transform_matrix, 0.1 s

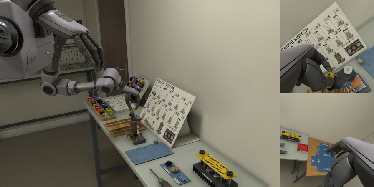R 325 -311 599, 0 0 -100, 100 0 0, 96, tips 15 -12 123, 26 105 124, 5 106 125, -16 106 122, -40 102 103. L 368 395 189, 3 1 -100, -86 -50 -4, 3, tips 14 -33 124, 21 -58 125, 5 -44 67, -12 -42 59, -27 -39 54. Base. Camera 550 -955 752, -10 94 -33, 100 9 -4
right matrix: 0.000 1.000 0.001 0.325 1.000 0.000 -0.001 -0.311 -0.001 0.001 -1.000 0.599; gripper: 0.096; thumb: 0.015 -0.012 0.123; index: 0.026 0.105 0.124; middle: 0.005 0.106 0.125; ring: -0.016 0.106 0.122; little: -0.040 0.102 0.103
left matrix: 0.505 -0.863 0.033 0.368 -0.863 -0.505 0.013 0.395 0.006 -0.035 -0.999 0.189; gripper: 0.003; thumb: 0.014 -0.033 0.124; index: 0.021 -0.058 0.125; middle: 0.005 -0.044 0.067; ring: -0.012 -0.042 0.059; little: -0.027 -0.039 0.054
base: 0.000 0.000 0.000

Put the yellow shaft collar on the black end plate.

right matrix: 0.000 1.000 0.000 0.325 1.000 0.000 0.000 -0.310 0.000 0.000 -1.000 0.599
left matrix: 0.495 -0.869 0.029 0.375 -0.869 -0.494 0.018 0.393 -0.001 -0.034 -0.999 0.188; gripper: 0.000; thumb: 0.016 -0.040 0.123; index: 0.020 -0.052 0.123; ring: -0.011 -0.041 0.060; little: -0.027 -0.038 0.054
